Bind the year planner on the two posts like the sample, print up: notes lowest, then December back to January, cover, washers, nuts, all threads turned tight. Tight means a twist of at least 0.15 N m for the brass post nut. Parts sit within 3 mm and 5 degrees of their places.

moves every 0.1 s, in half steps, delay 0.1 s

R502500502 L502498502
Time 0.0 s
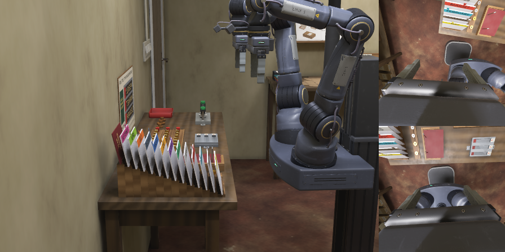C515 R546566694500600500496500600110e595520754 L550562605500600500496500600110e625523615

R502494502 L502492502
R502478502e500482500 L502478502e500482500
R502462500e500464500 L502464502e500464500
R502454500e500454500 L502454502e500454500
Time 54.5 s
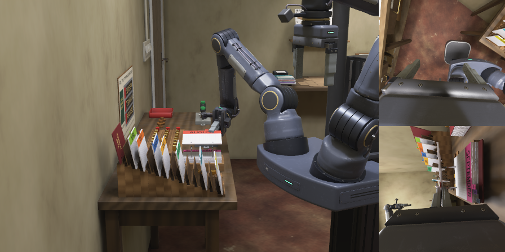C515 R518628692464520409501598521003e534542721 L572550524500600500463500593110e639511559

hold
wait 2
R500502500
R502508500
R502514500
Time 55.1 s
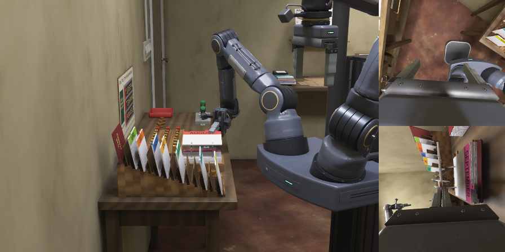C515 R518629692464520409501598521003e533543721 L572550524500600500463500593110e639511559

R502516498498502500500
R502516498
R502518500500500500500
hold
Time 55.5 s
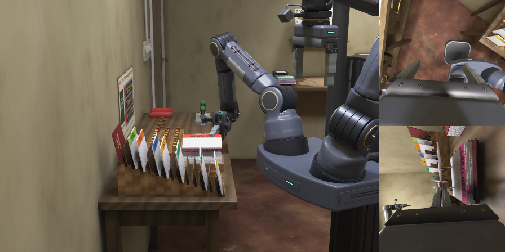C515 R518632692463519409501598520003e532546723 L572550524500600500463500593110e639511559

hold
hold
R502514498
R502528498
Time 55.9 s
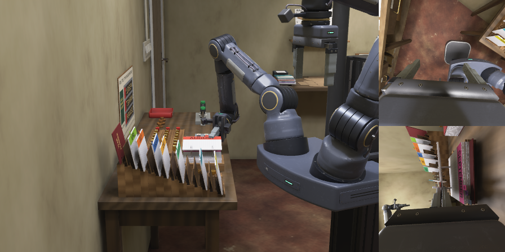C515 R518633692464519409501598520003e531548723 L572550524500600500463500593110e639511559

R500534500
R500530500500500500510
R502518500
hold
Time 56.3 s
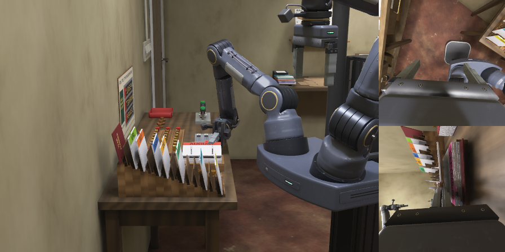C515 R518640692464519409501598520003e529554726 L572550524500600500463500593110e639511559

hold
R502498504
R502494526
R502488552
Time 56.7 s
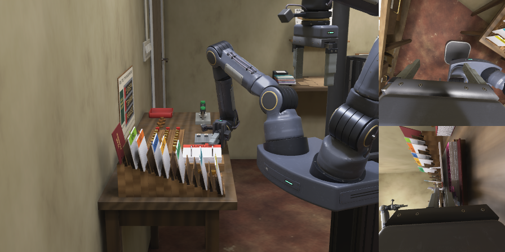C515 R518641692464519409501598520013e529555726 L572550524500600500463500593110e639511559

R503484562502500502500e506498505
R498480550504496504500e504494500
R481472516509486509500
R466464481515476515500
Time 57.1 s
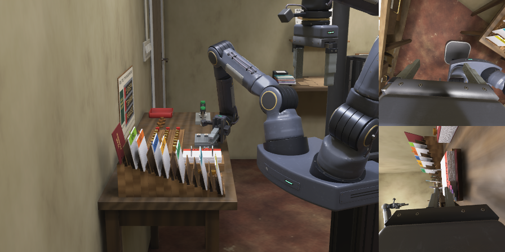C515 R518638703465520409499598522013e530554727 L572550524500600500463500593110e639511559

R451458448522468520500
R444452430526464524500
R439448421528460528500
R441450423526460526500
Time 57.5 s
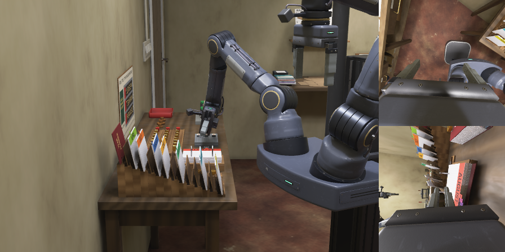C515 R508629695482530406480592534013e530541717 L572550524500600500463500593110e639511559

R439452423526460526500
R440454427528460528500
R440456427528460528500
R440458429526460526500
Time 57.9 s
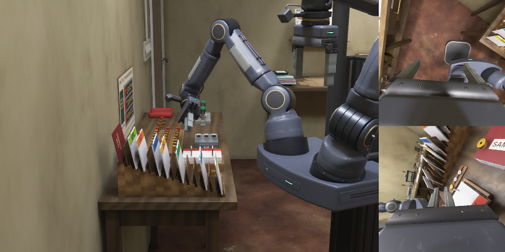C515 R495619678502548412451577541013e533529704 L572550524500600500463500593110e639511559

R438460427526460526500
R436462429526462526500
R436462429526462528500
R436462429526460528500
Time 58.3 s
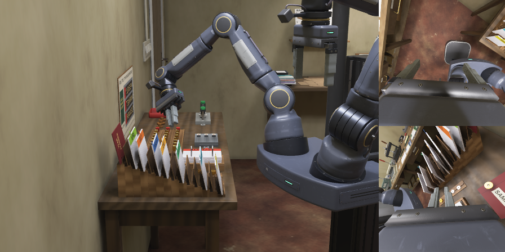C515 R481611663515566426427558536013e533525694 L572550524500600500463500593110e639511559

R436464431526460528500e471504444
R434462429526460528500
R434462431528462526500
R440468437526464524500
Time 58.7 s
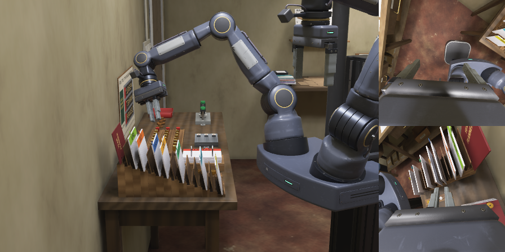C515 R466603647520582447408535520013e527526683 L572550524500600500463500593110e639511559

R453488442520470520500
R474516452513480515500
R493542464
R508554475
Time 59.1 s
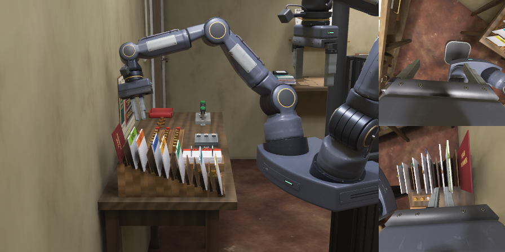C515 R456601635517592464402519503013e521530672 L572550524500600500463500593110e639511559

R513554483
R511540485
R507522491
hold
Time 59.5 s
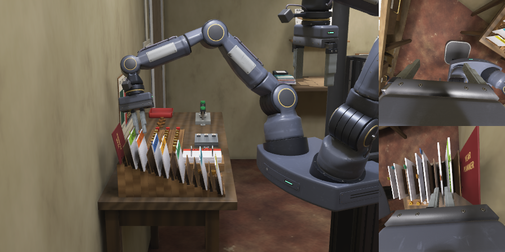C515 R457612630516592465402518502013e519531670 L572550524500600500463500593110e639511559

hold
hold
R502498502500500500487
hold
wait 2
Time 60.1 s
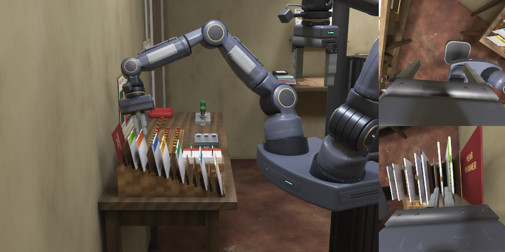C515 R458613630516592465402518502012e519531670 L572550524500600500463500593110e639511559

hold
hold
R499484508496500500500
R494460525490502501500
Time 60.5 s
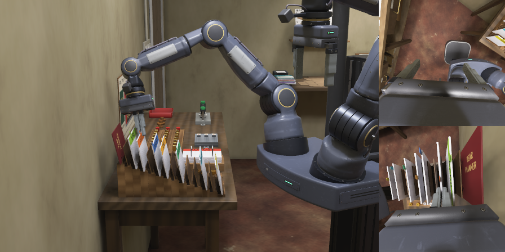C515 R458612630516592465402518502003e519531670 L572550524500600500463500593110e639511559

R492432545480504502500
R487410565466506501500
R489402579456508500500
R493406583452512498500
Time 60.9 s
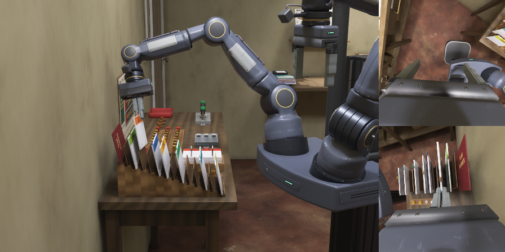C515 R455597641514584448402518502003e522529678 L572550524500600500463500593110e639511559

R512436571457518492500
R537474563464524483500
R561512551472530472500
R574536548477534466500
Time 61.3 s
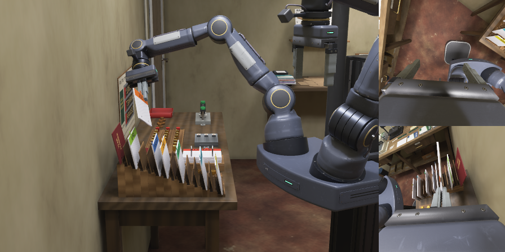C515 R459587656511564424405528510003e527529692 L572550524500600500463500593110e639511559

R580546543479534464500e534484523
R580548543479534462500
R580548545479536462500
R580550547479536462500
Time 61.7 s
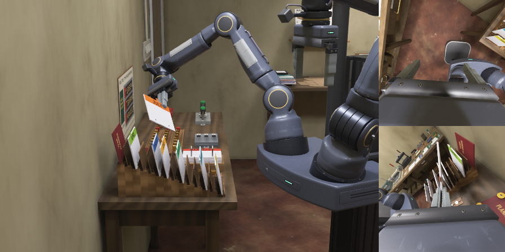C515 R475597665504548413421555527003e535525698 L572550524500600500463500593110e639511559

R580550545479534464500
R578546544479532464500
R578548546479534464500
R576548548479534464500
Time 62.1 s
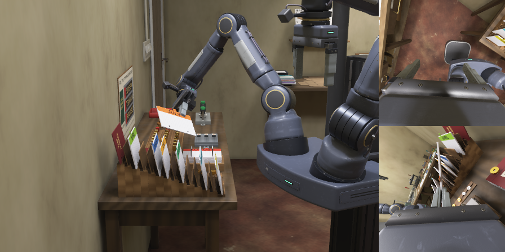C515 R492608675491534406449579533003e539526704 L572550524500600500463500593110e639511559

R576548546479534464500
R576550548479534464500
R574550546479534466500
R568550544479530468500
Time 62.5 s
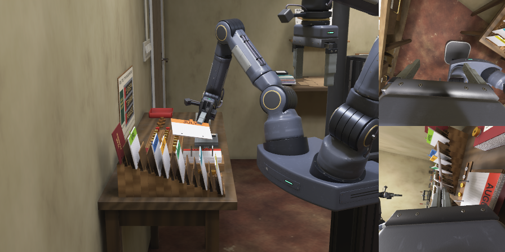C515 R508619685474523406481594529003e537531712 L572550524500600500463500593110e639511559

R553544534484524473500
R532536519493514485500
R517526507497506492500
hold
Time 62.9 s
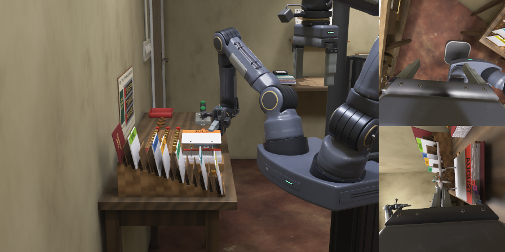C515 R518628692463520409500598521003e535541721 L572550524500600500463500593110e639511559

hold
R500498500
hold
R502500500
R502504500
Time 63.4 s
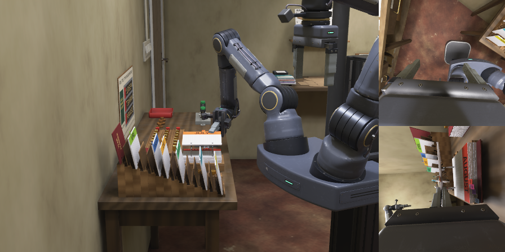C515 R518628692463520409501598521003e535542722 L572550524500600500463500593110e639511559

R502510500
R502514498
R502518498
R502520500
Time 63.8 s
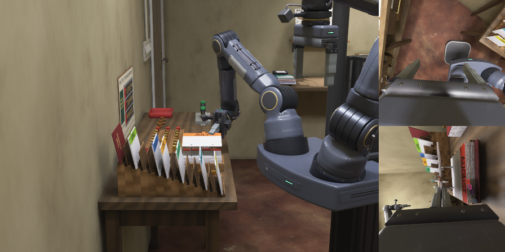C515 R518630692463519409501598521003e534544723 L572550524500600500463500593110e639511559

R502514500
hold
hold
hold
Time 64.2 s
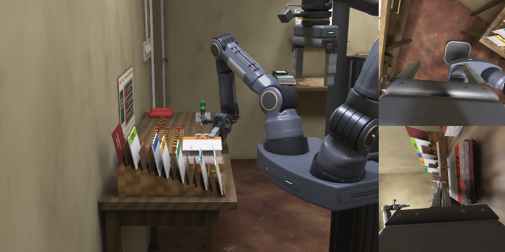C515 R518634692463520409501598521003e533547724 L572550524500600500463500593110e639511559

R502522500
R500544500498500500510e477546514
R500534500
hold
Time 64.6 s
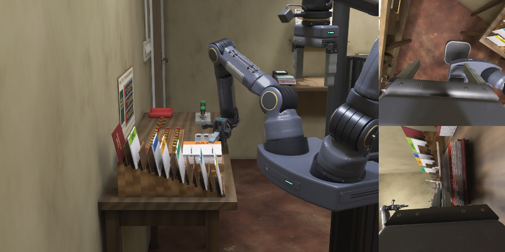C515 R518640692463519409501598520003e530552726 L572550524500600500462500593110e639511559

hold
R502498502
R502492526
R502486552
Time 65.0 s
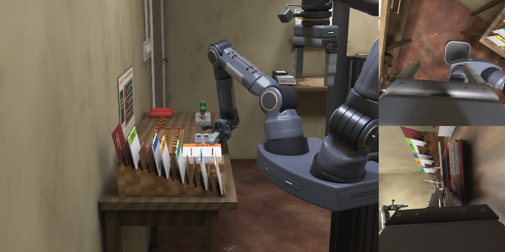C515 R518640693463519409501598520013e530554726 L572550524500600500463500593110e639511559

R503484562502500502500
R500482552504496504500
R489476517509486509500
R476470478515476515500
